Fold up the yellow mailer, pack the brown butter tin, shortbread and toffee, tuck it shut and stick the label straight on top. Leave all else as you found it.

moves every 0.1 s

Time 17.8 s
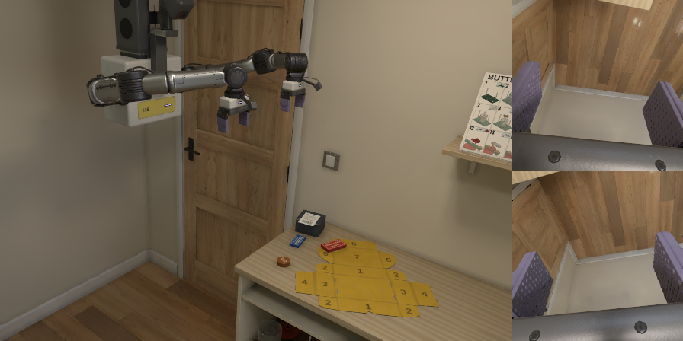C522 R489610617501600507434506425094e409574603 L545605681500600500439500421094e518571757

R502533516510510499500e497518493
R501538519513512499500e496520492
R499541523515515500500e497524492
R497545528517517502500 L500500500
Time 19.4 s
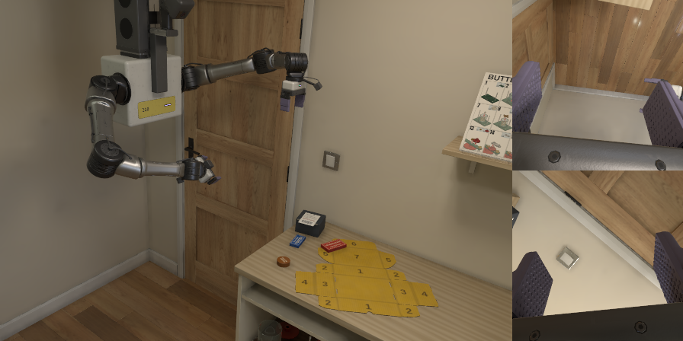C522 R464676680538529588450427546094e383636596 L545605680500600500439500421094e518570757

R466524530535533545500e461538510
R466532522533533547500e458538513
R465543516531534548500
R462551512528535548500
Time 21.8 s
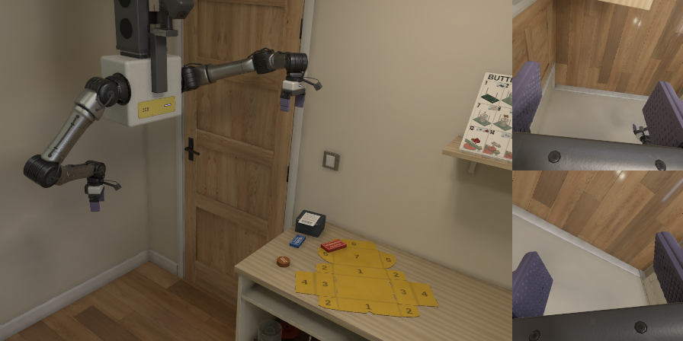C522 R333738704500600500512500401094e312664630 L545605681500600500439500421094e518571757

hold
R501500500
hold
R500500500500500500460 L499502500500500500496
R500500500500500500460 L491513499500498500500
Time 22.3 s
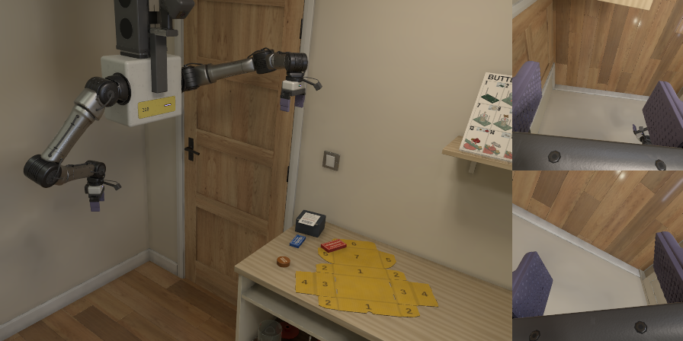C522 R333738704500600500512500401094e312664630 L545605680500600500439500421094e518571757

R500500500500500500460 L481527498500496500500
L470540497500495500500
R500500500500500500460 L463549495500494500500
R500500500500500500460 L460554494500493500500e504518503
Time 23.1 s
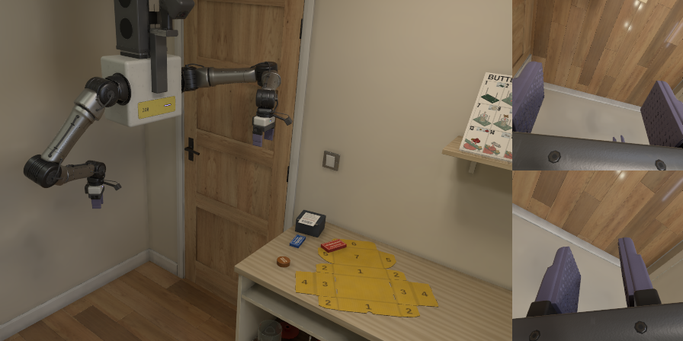C522 R333738704500600500512500401033e312664630 L516644677500600500454501411090e522586758

R500500500500500500467 L460553494500493500500e500523485
L460553494499493500500e499526483
L460554494499493501500e497526479
L460554495500493501500e495530478
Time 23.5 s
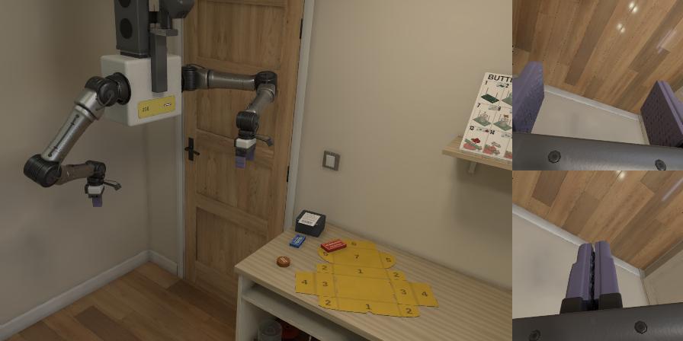C522 R333738704500600500512500401000e313664630 L499667675500600500464500407090e521597750

L460553495500493500500e493532476
L460553495500493500500
L460554495500493500500
L460553494500493500500
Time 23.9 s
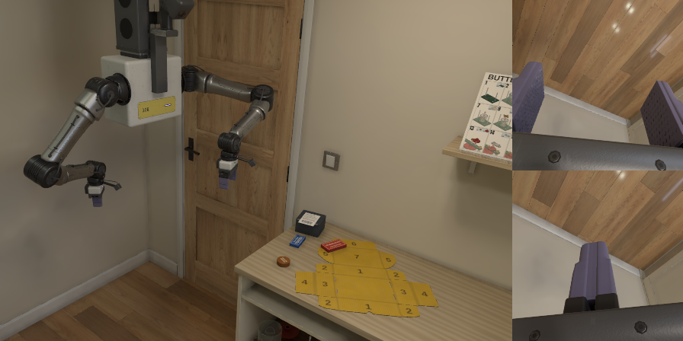C522 R333738704500600500512500401000e312664630 L484688673500600500472500404090e517612739

L460553494500493500500e481539475
L460553495499493500500e478539476
L459553496499493500500e476541479
L456551501500492500500e474542483
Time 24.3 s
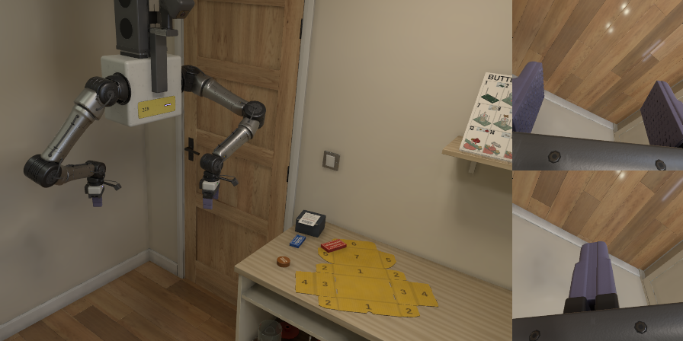C522 R333738704500600500512500401000e312664630 L464714671500600500484500401090e507629729

L453547506500492500500e472541486
L451540513500492500500e473539493
L447534521500492500500e474537498
L446525529499492500500e477534503
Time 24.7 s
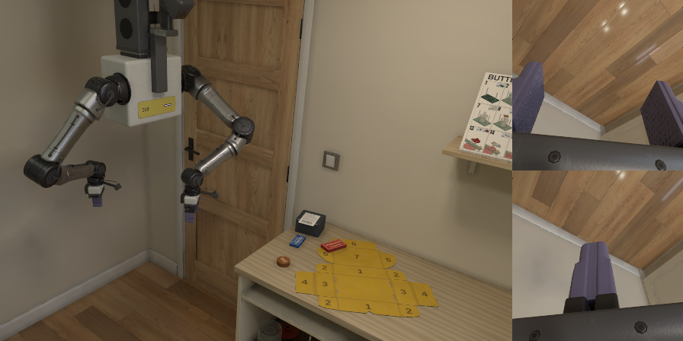C522 R333738704500600500512500401000e312664630 L443731676500600501496501400090e495646725

L446518534499492500500e476542517
L447511539500493500500e474550533
L448507542500493500500e470551542
L456504537500494500500e469544541
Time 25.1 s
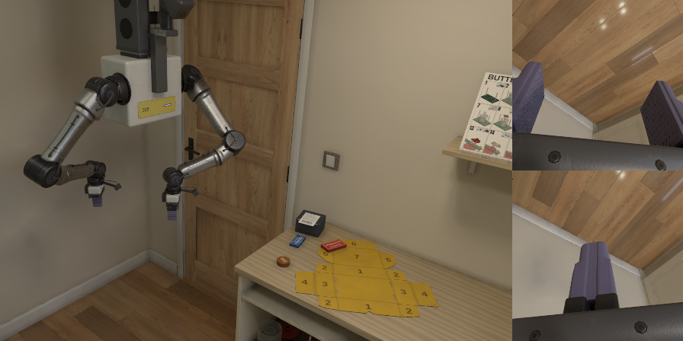C522 R333738704500600500512500401000e312664630 L420737693500600500507500400090e484666737

L466502529500495500500e471535536
L481501516500497500500e482520522
Le493507508
hold
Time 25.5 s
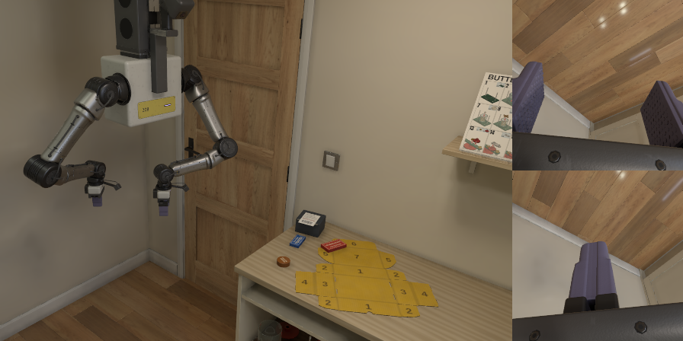C522 R333738704500600500512500401000e312664630 L411738701500600500512500401090e476675747

hold
hold
L500500500 B501500501
B504500503
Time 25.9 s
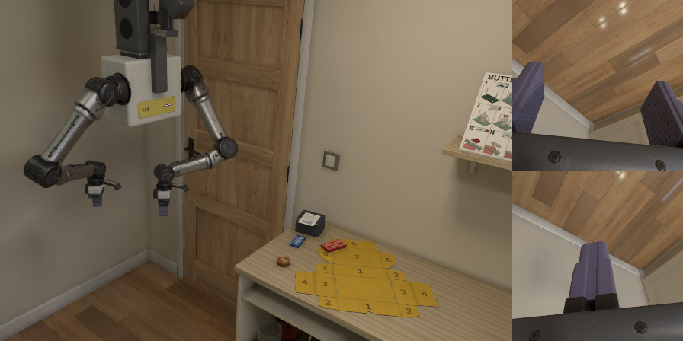C522 R333738704500600500512500401000e313664630 L411738701500600500512500401090e476675747

B508500506
B511500509
B514500512
B517500514
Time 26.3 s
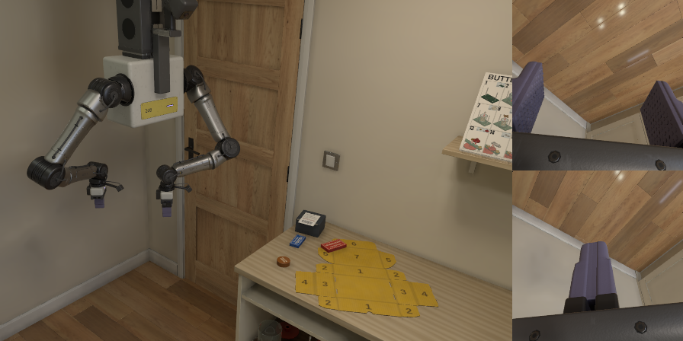C522 R337738700500600500515500401000e319664625 L415738699500600500515500401090e479675747

B521500516
B524499519
B528499522
B531499524
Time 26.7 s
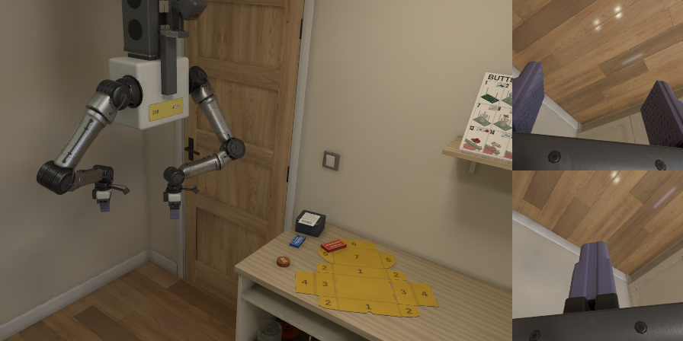C522 R347738691500600500520500402000e332664615 L425738694500600500520500402090e486675746

B534498526
B537496528
B541495530
B544495532
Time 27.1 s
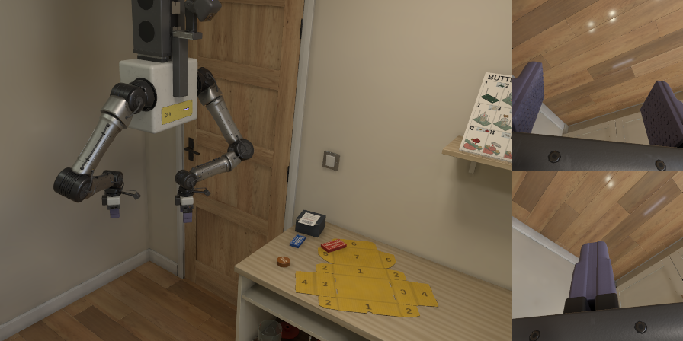C522 R362738677500600500528500404000e354664601 L439738687500600500528500404090e497675743

B547493535
B550491537
B553489538
B556486539
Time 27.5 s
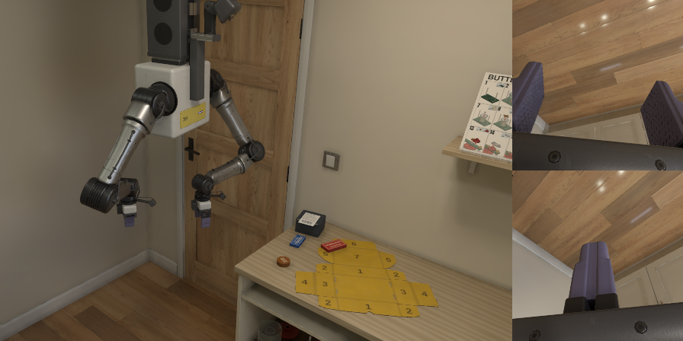C522 R384738660500600500539500408000e384664582 L460738677500600500538500408090e510675740

B558484541
B561482543
B562480544
L500500500 B564477545
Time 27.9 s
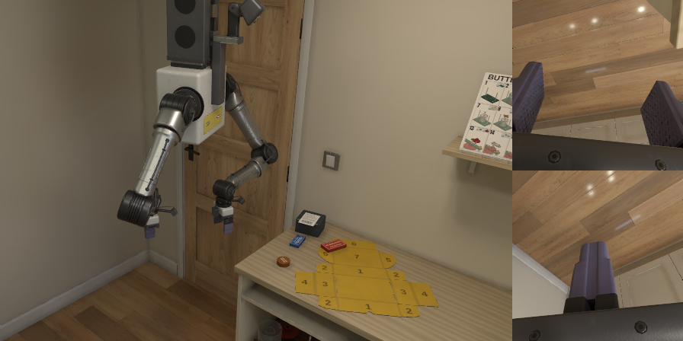C522 R411738638500600500550500413000e420664562 L483738666500600500550500413090e526675734

B565473546
B566470548
B566468548
B566465548
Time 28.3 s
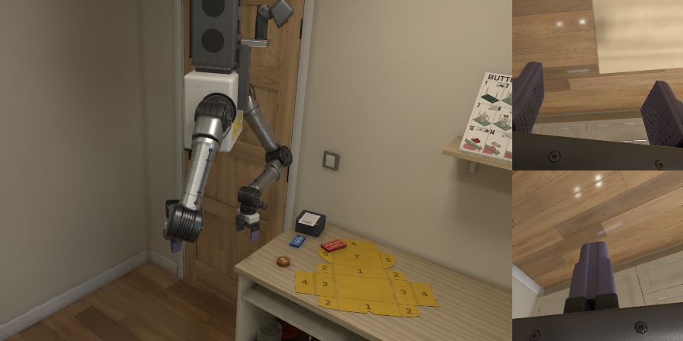C522 R438738618500600500560500420000e462664540 L507738654500600500560500420090e542675726

B565461549
B565458549
B564457549
B561455549
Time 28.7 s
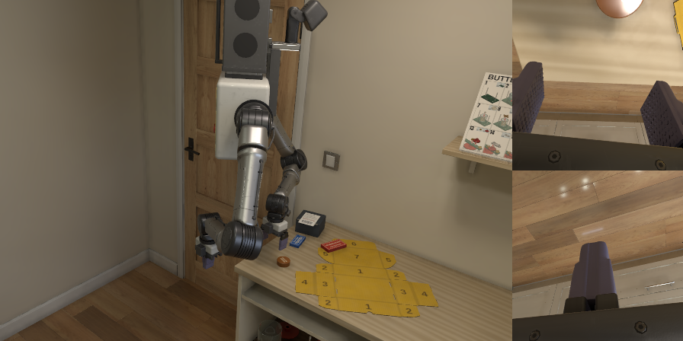C522 R476738591500600500572500431000e507664520 L538738638500600500572500431090e559675715

B559452550
B558450549
B556448548
B552448548
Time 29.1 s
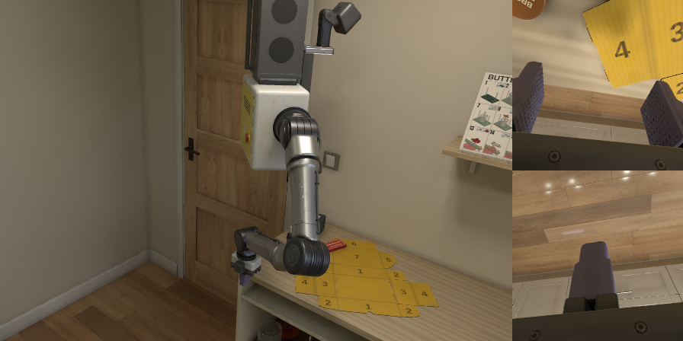C522 R506738571500600500581500441000e551664503 L561738625500600500581500441090e574675703

B549447547
B546447546
B543447545
B539447545
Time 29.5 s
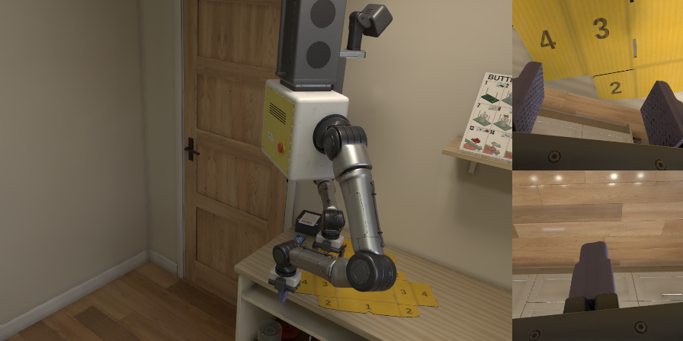C522 R542738548500600500589500454000e592664489 L588738611500600500589500454090e587675691

B536448543
B533449542
B530450540
B527452538
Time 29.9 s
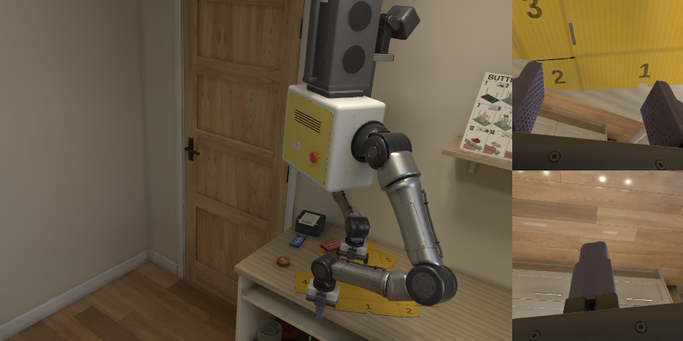C522 R570738532500600500594500466000e627664479 L608738599500600500594500466090e597675679

B524455537
B521457535
B518459533
B516461531
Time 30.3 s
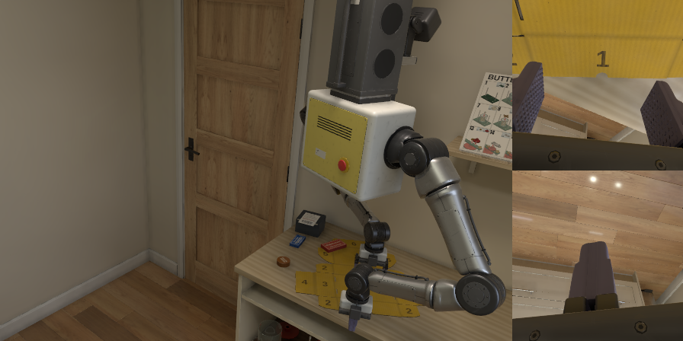C522 R593738519500600500597500476000e655664473 L624738591500600500597500476090e604675668

B514464529
B512467527
B511470524
B509474522
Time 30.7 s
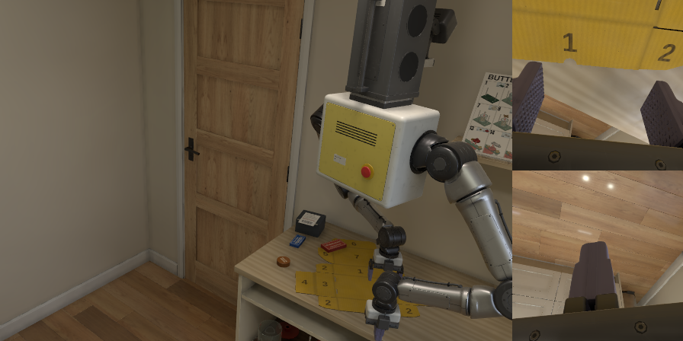C522 R610738511500600500599500484000e676664470 L635738584500600500599500484090e609675660

B507477519
B506479517
B505482515
B503486512
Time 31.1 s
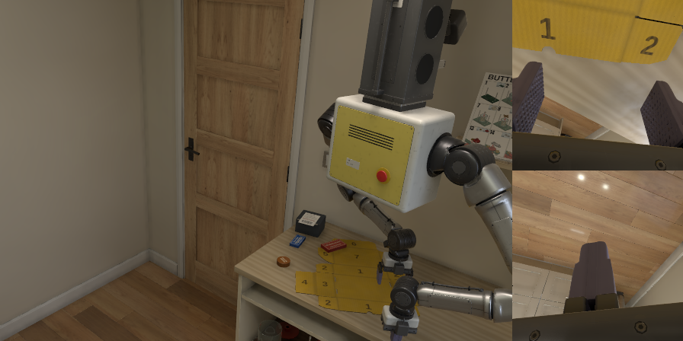C522 R620738506500600500599500489000e689664468 L641738581500600500599500489090e611675655

B502489509
B502492507
B502495504
hold
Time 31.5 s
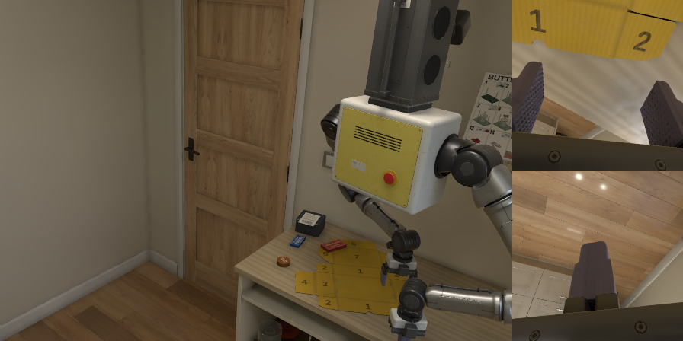C522 R625738504500600500600500491000e694664468 L644738579500600500600500491090e612675653

hold
R501500502 L498500501
R508500513 L490500510e481504506
R516500526 L480500520e468503515
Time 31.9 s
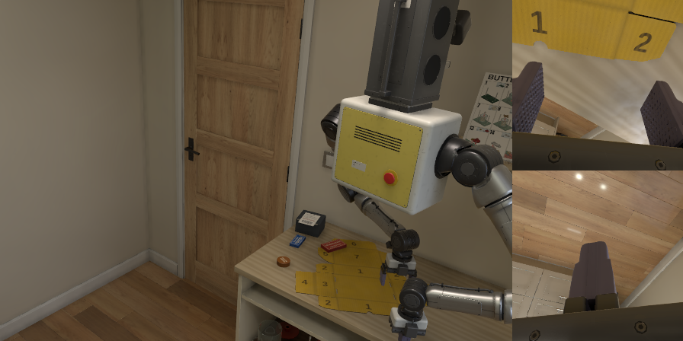C522 R627738506500600500600500491000e694665469 L643737580500600500600500491090e610676654

R523500539 L468500531e463496526
R530500547 L464500537e463488533
R533500551 L461500540e461484535
R532500551 L460500539e460481533
